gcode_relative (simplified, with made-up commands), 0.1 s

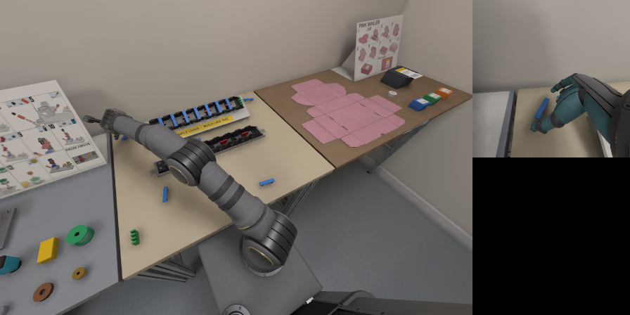R 681 306 903, 33 49 -81, 83 -56 0, 47, tips 13 -2 104, 13 80 106, 5 36 62. Base. Head -27 52. Camera 7 125 1375, 55 -29 -78, -46 -89 0

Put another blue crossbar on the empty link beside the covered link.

G91 G1 X7.5 Y1.0 Z-3.5 A0.0 B0.0 C0.0 S46.9
